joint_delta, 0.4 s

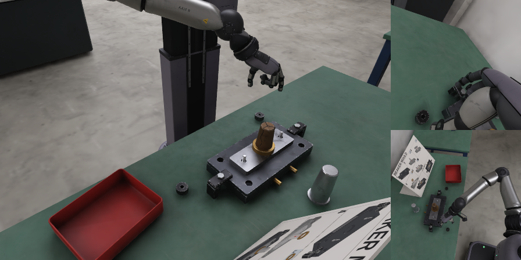R joints 124 62 48 123 -87 -31 23, 449 -89 122, -8 19 -98, 80 60 5, 47, tips 13 -1 104, 13 80 105, 6 37 62, -8 34 55. Torso joints 752. Base. Camera 923 -602 515, -66 40 -64, 52 86 1

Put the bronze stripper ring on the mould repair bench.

R431541577312801457286500t500500500i500500500m500500500r500500500 B500500500
